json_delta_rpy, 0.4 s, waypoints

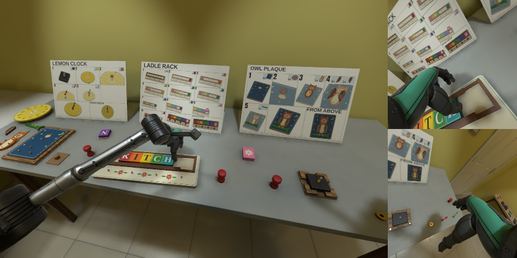R 421 -412 270, -1 0 -100, 69 -72 -1, 96, tips 15 -12 123, 21 106 124, 4 106 125, -13 107 122, -28 104 102. L 545 176 40, 0 -1 -100, -100 -7 0, 57, tips 15 -11 124, 23 -83 126, 7 -83 125, -10 -40 66, -21 -39 59. Base. Head 11 32. Camera 149 18 494, 75 17 -63, 20 -98 -3

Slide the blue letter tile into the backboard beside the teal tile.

{"right": {"position": {"x": 0.0, "y": 0.1, "z": 0.1}, "thumb": {"thumb_x": -0.1, "thumb_y": 0.0, "thumb_z": 0.0}}, "left": {"position": {"x": 23.4, "y": 29.0, "z": 38.2}, "grip": 0.64, "thumb": {"thumb_x": 0.0, "thumb_y": 3.0, "thumb_z": 0.0}, "index": {"index_x": 0.0, "index_y": -3.0, "index_z": 0.0}, "middle": {"middle_x": 0.0, "middle_y": -2.0, "middle_z": 0.0}, "ring": {"ring_x": 0.0, "ring_y": 0.0, "ring_z": -0.8}, "little": {"little_x": -0.4, "little_y": 0.1, "little_z": -1.9}}, "base": {"forward": 0.1, "left": 0.3, "turn_left": 0.0}, "head": {"pan": 0.1, "tilt": -0.1}}
